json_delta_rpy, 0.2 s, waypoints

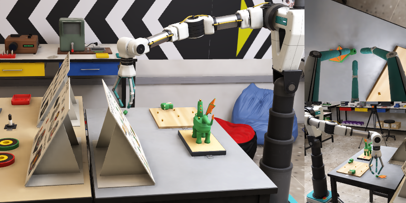R 750 -143 50, -1 0 -100, -98 20 0, 31, tips 0 -22 199, 19 11 200, -20 11 199. Base. Camera 993 1936 709, -17 -94 -29, -99 17 3

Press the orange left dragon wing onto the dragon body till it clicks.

{"arm": {"position": {"x": 0.9, "y": 0.9, "z": -34.9}, "rotation": {"roll": 0.1, "pitch": -0.4, "yaw": 0.1}, "grip": 0.19, "thumb": {"thumb_x": 0.0, "thumb_y": 0.3, "thumb_z": -0.1}, "index": {"index_x": 0.2, "index_y": 0.5, "index_z": 0.1}, "middle": {"middle_x": 0.4, "middle_y": -0.2, "middle_z": -0.6}}, "base": {"forward": 0.0, "left": -0.2, "turn_left": 0.0}}
